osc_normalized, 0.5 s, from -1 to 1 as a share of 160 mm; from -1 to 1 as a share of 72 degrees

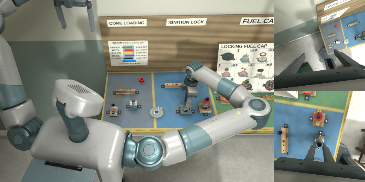R 536 -384 87, 0 0 -100, -98 -18 0, 28. L 560 173 501, 0 0 -100, 0 -100 0, 128. Base. Camera -317 -287 1133, 64 14 -75, 19 -98 -2

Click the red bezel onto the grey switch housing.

[0.005, 0.008, 0.073, 0.001, 0.002, 0.000, 0.16, 0.000, 0.000, 0.000, 0.000, 0.000, 0.000, -1.00, 0.000, 0.000, 0.000]
